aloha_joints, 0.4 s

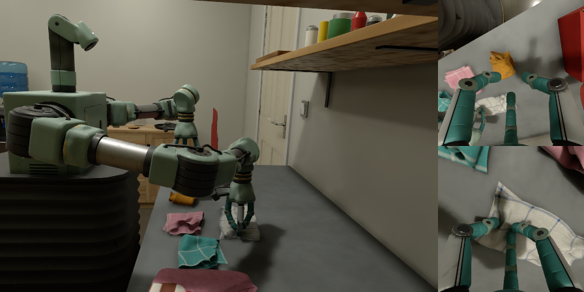R joints 80 16 -86 81 -135 109 126, 542 -52 16, 0 -1 -100, 11 99 -1, 18, tips 0 -32 147, 8 5 147, -8 5 147. L joints 89 49 -72 131 -126 129 131, 369 210 159, 0 0 -100, -8 100 0, 40, tips 0 28 147, 24 -14 147, -24 -14 147. Torso joints 301. Base. Camera 386 -898 443, 10 98 -20, 100 -9 4
[1.547, 0.856, -1.262, 2.287, -2.207, 2.257, 2.290, 0.28, 0.000, 0.028, 0.147, 0.024, -0.014, 0.147, -0.024, -0.014, 0.147, 1.392, 0.285, -1.509, 1.422, -2.355, 1.895, 2.205, 0.13, 0.000, -0.032, 0.147, 0.008, 0.005, 0.147, -0.008, 0.005, 0.147, 0.301, 0.000, 0.000, 0.000]

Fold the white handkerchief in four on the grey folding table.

[1.547, 0.856, -1.262, 2.286, -2.207, 2.257, 2.290, 0.28, 0.000, 0.028, 0.146, 0.025, -0.014, 0.147, -0.024, -0.014, 0.147, 1.429, 0.205, -1.575, 1.344, -2.363, 1.950, 2.181, 0.13, 0.000, -0.032, 0.147, 0.009, 0.005, 0.147, -0.009, 0.005, 0.147, 0.301, 0.000, 0.000, 0.000]
